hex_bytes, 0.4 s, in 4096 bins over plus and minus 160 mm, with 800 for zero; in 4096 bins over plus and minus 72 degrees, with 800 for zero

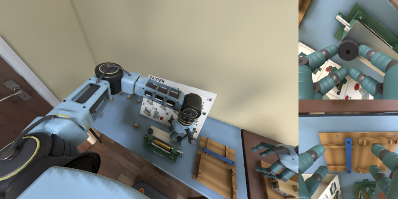R 476 493 118, -21 97 12, -48 0 -88, 66, tips 19 -41 131, 19 41 131, -19 41 131, -19 -41 131. L 145 486 233, 0 100 0, -99 0 -14, 27, tips 18 21 131, 19 -22 131, -19 -8 127, -19 7 127. Base. Camera 635, 0 71 70, 100 0 0

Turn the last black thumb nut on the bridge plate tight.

80080080080080080067B8008008008008008008008008008008008008548B7806802801284AB67FF8368038007D680280073E82E8008D082F800800800
